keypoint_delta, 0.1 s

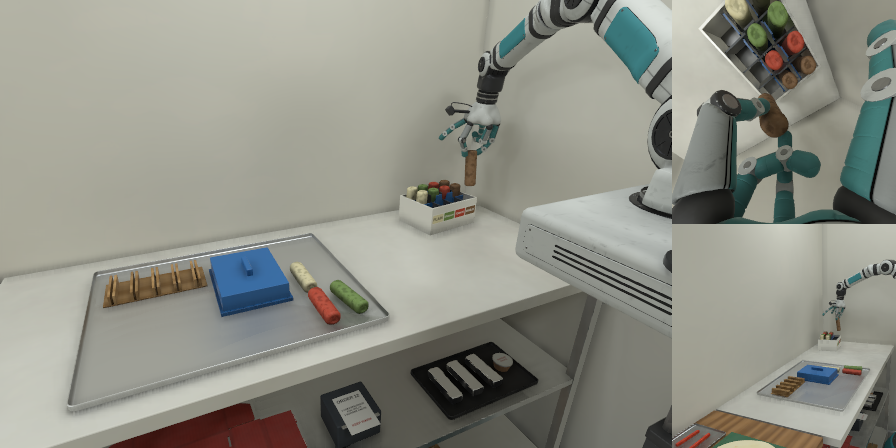R 429 283 1246, -5 99 12, 86 -2 50, 94, tips 0 -40 146, 111 -36 130, 69 95 129, -4 7 145, 20 6 93. Base. Camera 1375, 0 39 92, 100 0 0

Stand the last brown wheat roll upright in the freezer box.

R500500500513500508487501493t500504499i500500500m500500500r502496498l500500500 B500500500
